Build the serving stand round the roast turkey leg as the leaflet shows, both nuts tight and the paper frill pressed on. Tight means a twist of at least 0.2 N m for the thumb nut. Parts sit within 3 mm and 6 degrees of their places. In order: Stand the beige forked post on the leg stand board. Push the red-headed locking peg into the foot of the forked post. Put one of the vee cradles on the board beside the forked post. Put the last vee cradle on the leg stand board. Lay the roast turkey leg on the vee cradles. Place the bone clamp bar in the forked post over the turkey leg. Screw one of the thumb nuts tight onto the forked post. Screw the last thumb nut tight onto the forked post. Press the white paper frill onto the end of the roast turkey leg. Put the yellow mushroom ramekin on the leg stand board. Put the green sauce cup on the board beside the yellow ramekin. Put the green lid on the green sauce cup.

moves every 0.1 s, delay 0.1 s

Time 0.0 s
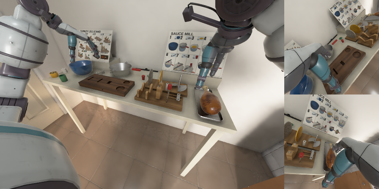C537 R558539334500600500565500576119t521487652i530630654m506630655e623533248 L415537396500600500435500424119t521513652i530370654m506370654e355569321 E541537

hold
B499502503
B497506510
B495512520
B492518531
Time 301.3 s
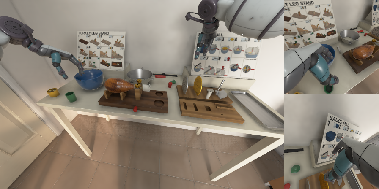C537 R589536406501600499577499564059t521504653i521612655m509554593e630506293 L396556379534590472463485408077t522490653i534394655m509393654e339529264 E500537

L432503503516518513500
L431504503516518513500
L431506503515518512500e496500491
L435511503514517512500
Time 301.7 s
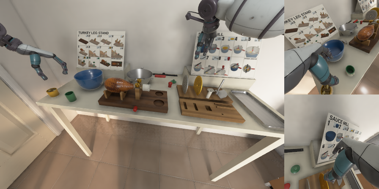C537 R589535405501600499577499564059t521504653i521612655m509554593e630505293 L367557380513598487443497418078t522491653i534393655m509392654e337530260 E500536

L450529502511513510500
L468546501507508507500
L485547501503504504500
L495532501
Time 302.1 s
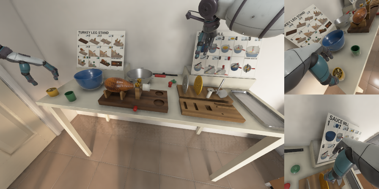C537 R589535405501600499577499564059t521504653i521612655m509554593e630505293 L349569382501600499430500428078t522491653i534393655m509392654e335532256 E500536

L500516501
L501507499
L501502500
L500501500
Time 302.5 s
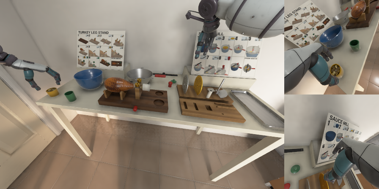C537 R589535405501600499577499564059t521504653i521612655m509554593e630505293 L348576382500600500430500429078t522491653i534393655m509392654e335535255 E500536

hold
hold
hold
L500508500
L499517500501501500500
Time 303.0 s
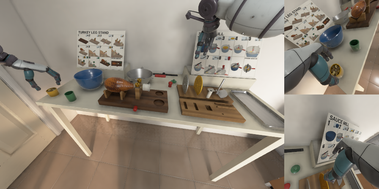C537 R589535405501600499577499564059t521504653i521612655m509554593e630505293 L348576382500600500430500429078t522491653i534393655m509392654e335535255 E500536

L499523499e499503496
L499522499
L501516500
L501513500
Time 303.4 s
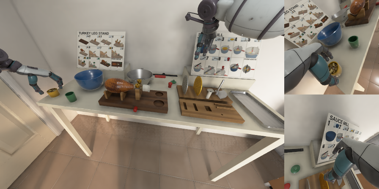C537 R589536406501600499577499564059t522504653i521612655m509554593e630506293 L348585382500600501429501429078t522491653i534393655m509392654e334538255 E500537

L501505501
hold
hold
hold
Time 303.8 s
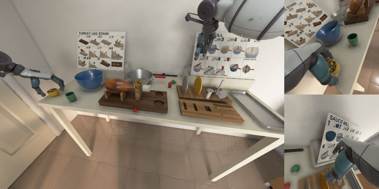C537 R589537406501600499577499564059t522504653i521612655m509554593e630506293 L348588382500600501429501429078t522491653i534393655m509392654e334539255 E500536

hold
Lt500496500i500502500m500502500
Lt500493500i500506500m500505500
Lt500490500i500509500m500508500
Lt500489500i500510500m500510500
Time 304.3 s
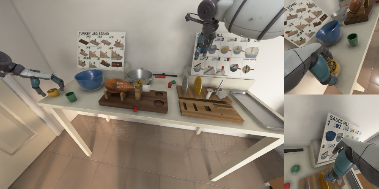C537 R589537406501600499577499564059t521504653i521612655m509554593e630506293 L348588382500600501429501429072t522488653i534395655m509394654e334539255 E500536

Lt500490500i500510500m500511500
Lt499492500i500505500m500510500
Lt500503500i500501500m501500500
Lt500496499i500502500m500501499
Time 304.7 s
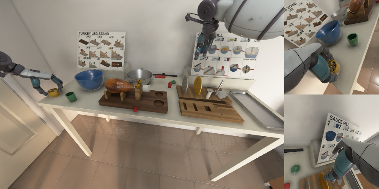C537 R589537406501600499577499564059t521504653i521612655m509554593e630506293 L348588382500600501429501429052t522478654i534406655m509406655e334539255 E500536

Lt501489498i499505499m500504498
L500497500t501484497i499507499m500507498
L500492500i499507499
L500476500t501484498i499509499m500509499
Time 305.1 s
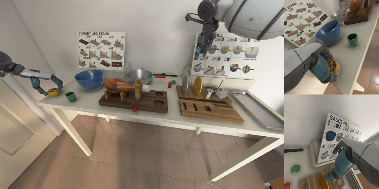C537 R589537406501600499577499564059t521504653i521612655m509554593e630506293 L348588382500600501429501429051t522477653i534406654m509406654e334539255 E500536

L500455500
L507440498e501482502
L520439496
L536450493
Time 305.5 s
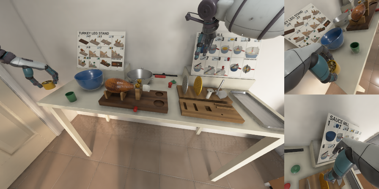C537 R589536405501600499577499564059t521504653i521612655m509554593e630505293 L350569381500600501429501429050t522478653i534407655m509407655e335534255 E500536

L551464491
L560478488
L564486488e499494498
L566489488e500493499
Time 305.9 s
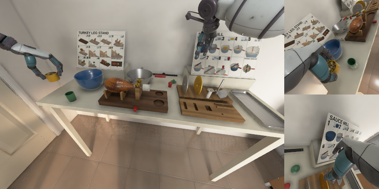C537 R589535405501600499577499564059t521504653i521612655m509554593e630505293 L370555377499600501429500429050t522478653i533407655m509407655e334530254 E500536

L567490488
L566491488
L566490489
L566491488e506493514
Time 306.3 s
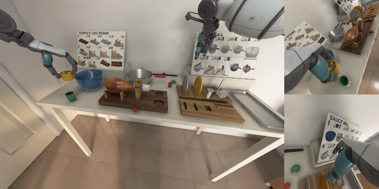C537 R589536405501600499577499564059t521504653i521612655m509554593e630506293 L397552373499600501429500429050t522478653i533407655m509407655e335529255 E500536

L566490488e508491516
L566489488e510490519
L566490488e512491522
L566491488e514490524
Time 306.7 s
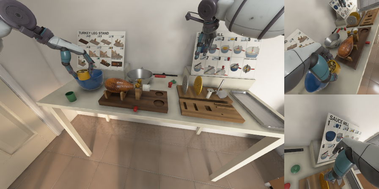C537 R589536405501600499577499564059t521504653i521612655m509554593e630506293 L423548368500600501429500429050t522478653i533407655m509407655e338526262 E500536

L566491488e517488527
L566490488e520488530
L566489488e522485530
L566491488
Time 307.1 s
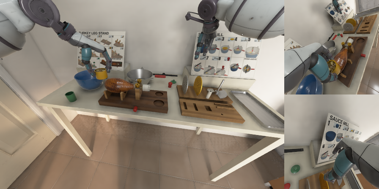C537 R589536405501600499577499564059t521504653i521612655m509554593e630506293 L450544363500600501429500429050t522478653i533407655m509407655e345521273 E500536

L566491488
L566490488e532483534
L566490487e534481533
L566490488e538480533
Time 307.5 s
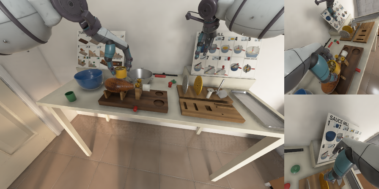C537 R589535405501600499577499564059t521504653i521612655m509554593e630506293 L476540358500600501429500429050t522478653i533407655m509407655e357515286 E500536

L566492488e542481533
L566497488e543482531
L566501488e545485530
L561513489e543493528
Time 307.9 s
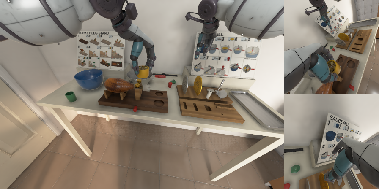C537 R589536405501600499577499564059t521504653i521612655m509554593e630506293 L503538353500600501429500429050t522478653i533407655m509407655e373507300 E500536

L553529490e538502525
L538546493e526514520
L520558497e512525514
L506563500e501532509
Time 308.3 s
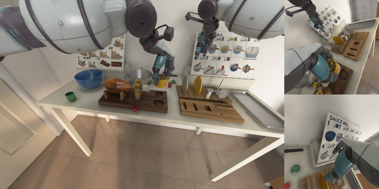C537 R589536406501600499577499564059t521504653i521612655m509554593e629506293 L522551350499600501429500429050t522478653i534407655m509407655e389507310 E500536

L499562500e496532505
L498549500e496526503
L499531500e498518502
L500513500e497507500
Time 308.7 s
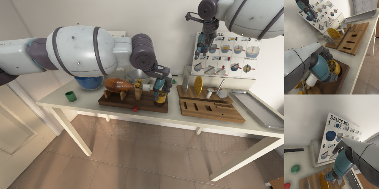C537 R589536405501600499577499564059t521504653i521612655m509554593e630506293 L523573349500600501429501429050t522478653i534407655m509407655e389518313 E500536

L499506499
L499503499
hold
hold
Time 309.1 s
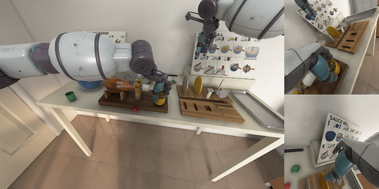C537 R589536405501600499577499564059t521504653i521612655m509554593e630506293 L523576349500600501429501429050t522478653i534407655m509407655e389520313 E500536

hold
hold
L500500500
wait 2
L500502501501500500500
L501504502502500501500t502483497i500508499m499508497
L500505502
L500505501
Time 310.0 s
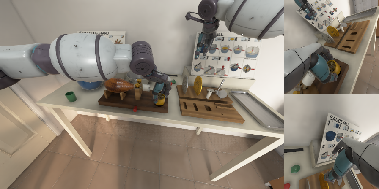C537 R589536405501600499577499564059t521504653i521612655m509554593e630506293 L523577350500600502429502429050t522478653i534407655m509407655e389521313 E500536

L500506500
L500507500
L500508500
L500508500
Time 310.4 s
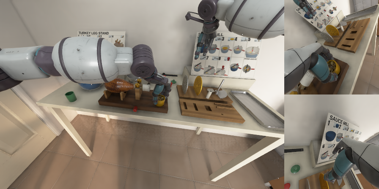C537 R589536405501600499577499564059t521504653i521612655m509554593e630506293 L523579350499600503429501429050t522478653i534407655m508407654e389522314 E500536

L500506500
hold
hold
hold
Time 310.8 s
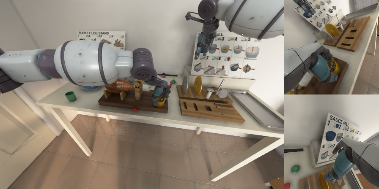C537 R589536405501600499577499564059t521504653i521612655m509554593e630506293 L523581350499600503429502429050t522477653i534407655m508407654e389523314 E500536

Lt501492499i499504499m500504499
Lt501500500i500501500m500501500
Lt500501500i500499500m500499500
hold
Lt500501500i500499500m500499500
Li500499500m500499500
Lt500505500i500495500m500495500
Lt499508500i500492500m500491500
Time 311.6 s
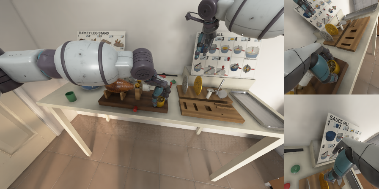C537 R589536405501600499577499564059t521504653i521612655m509554593e630506293 L523581350499600503429502429055t522480653i534405655m508404654e389523314 E500536

Lt499508500i500492500
hold
Lt500502500m501499500
hold
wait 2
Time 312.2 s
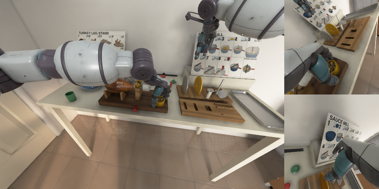C537 R589536405501600499577499564059t521504653i521612655m509554593e630506293 L523581350499600503429502429072t522489653i534396655m509396654e389524314 E500536

Li499500500
hold
L500495500
L500487500
L500471500e499481497
L500452499e501472496
L493439500e495468491
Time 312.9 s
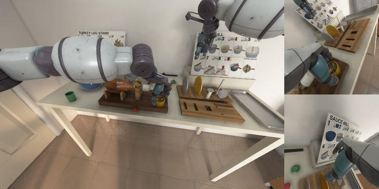C537 R589536405501600499577499564059t521504653i521612655m509554593e630506293 L523576350500600503429502429072t522489653i533396655m509396654e389520313 E500536

L480438502499501500500e484473485
L461451505499502500500e471483478
L443468508499503500500e456499471
L432483509499503500500t500499500e448508465
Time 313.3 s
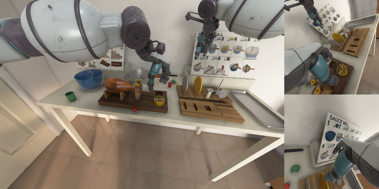C537 R589536405501600499577500564059t521504653i521612655m509554593e629506293 L515553351499600503428501430072t522489653i533396655m509396654e383510308 E500536

L427493510499504500500t500495500i500502500m500502500e448513462
L427497509499504500500t500499500i500501500m500501500e450517460
L427498510499504500500t500497500i500502500m500502500e454517459
L427500509499504501500t499500500m500501500e459518460
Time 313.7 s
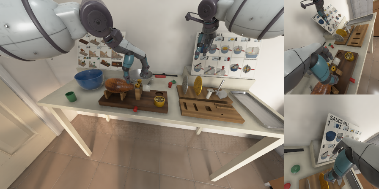C537 R589536406501600499577499564059t521504653i521612655m509554593e630506293 L488548355500600502425502434069t522486653i533397655m509397654e363515293 E500537

L427498510499504501500e465513461
L427499510499504501500t500501500e469512462
L427499510499503501500
L427498510499503501500
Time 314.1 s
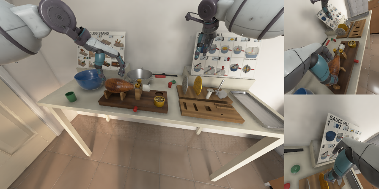C537 R589536406501600499577499564059t521504653i521612655m509554593e630506293 L459548359500600502421501439067t521486653i533398655m509398654e348521277 E500536

L428498510499504500500e480511470
L428498509499504500500e483508473
L427498509500504501500e486506476
L427499509500504501500e489506480
